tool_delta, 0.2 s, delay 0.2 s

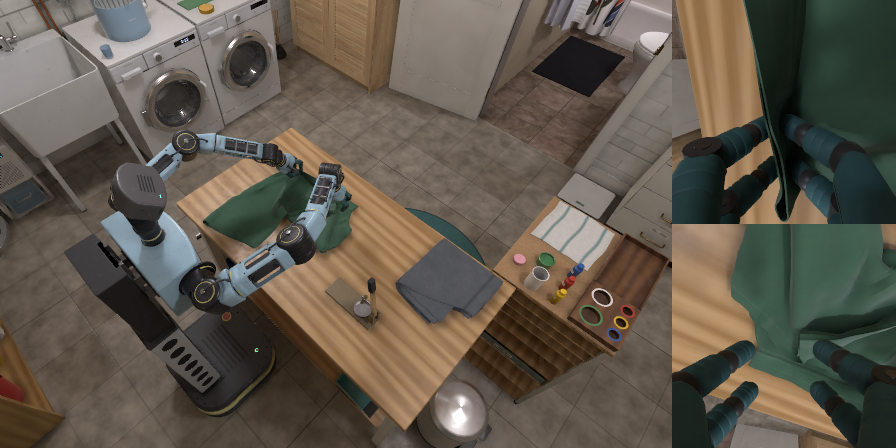R 7 1205 930, 10 98 18, -96 4 28, 42, tips 18 -29 131, 19 29 131, -19 29 131, -19 -29 131. L -168 1296 1187, 38 84 39, -58 55 -60, 0, tips 20 3 132, 19 -12 132, -19 -7 132, -19 8 132. Base. Camera 1334, 0 82 57, 100 -1 0

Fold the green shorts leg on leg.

R499515507498500542501t500500500i500500500m500500500r500499500 L500500500500500500501t499474483i500540473m500537472r500464473 B500500500
